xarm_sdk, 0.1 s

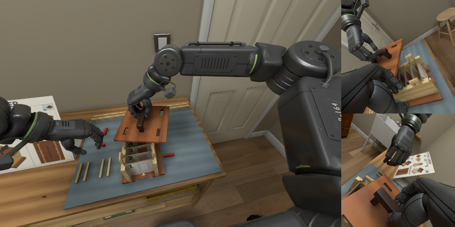R 445 17 265, 1 0 -100, 9 100 0, 12, tips 13 25 104, 17 51 106, 2 48 106, -11 46 102, -24 45 92. L 364 171 242, 0 1 -100, -37 93 1, 24, tips 13 -21 104, 17 -58 106, 4 -58 105, -11 -58 102, -23 -60 92. Base. Head -12 44. Camera 134 -16 563, 70 -15 -70, -21 -98 0
right.set_servo_cartesian([444.5, 17.0, 264.8, -179.9, 0.5, 174.9])
right.set_gripper_position(122)
right.move_thumb(12.9, 25.3, 104.0)
right.move_index(17.2, 50.6, 105.6)
right.move_middle(2.2, 48.3, 105.6)
right.move_ring(-11.0, 46.1, 102.2)
right.move_little(-23.5, 45.0, 92.1)
left.set_servo_cartesian([363.7, 170.6, 241.8, 179.5, 0.2, -158.1])
left.set_gripper_position(250)
left.move_thumb(12.9, -21.5, 104.0)
left.move_index(17.3, -58.0, 105.5)
left.move_middle(3.7, -57.6, 104.9)
left.move_ring(-10.8, -58.3, 102.4)
left.move_little(-23.1, -59.6, 91.5)
base.move(0.0, 0.0, 0.0)
head.move(-12.0, 44.0)

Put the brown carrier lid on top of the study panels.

right.set_servo_cartesian([409.7, 51.1, 248.2, -180.0, 0.0, 191.4])
right.set_gripper_position(0)
right.move_thumb(12.1, 60.6, 85.1)
right.move_index(16.2, 28.4, 95.4)
right.move_middle(4.1, 37.0, 99.4)
right.move_ring(-9.8, 39.4, 99.2)
right.move_little(-23.3, 45.6, 92.1)
left.set_servo_cartesian([363.6, 171.0, 241.7, 179.5, 0.2, -158.1])
left.set_gripper_position(251)
left.move_thumb(13.0, -21.3, 104.0)
left.move_index(17.3, -57.8, 104.7)
left.move_ring(-10.7, -58.4, 102.4)
left.move_little(-23.2, -59.7, 91.5)
